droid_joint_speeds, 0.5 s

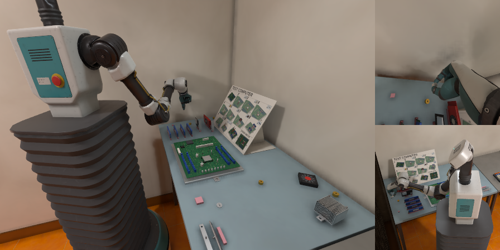R joints 18 17 95 16 -73 2, 542 -333 124, 4 0 -100, 100 -1 4, 1, tips 15 35 124, 16 57 125, 7 45 63, -10 43 56, -22 42 51. Torso joints 424. Base. Camera -614 -577 510, 90 18 -41, 17 -98 -6

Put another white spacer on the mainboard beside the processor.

[-0.01, 0.00, 0.02, 0.00, 0.00, 0.01, 1.00, 0.000, 0.000, 0.000, 0.000, 0.000, 0.000, 0.000, 0.000, 0.000, 0.000, 0.000, 0.000, 0.000, 0.000, 0.000, 0.000, -0.011, 0.002, -0.092]
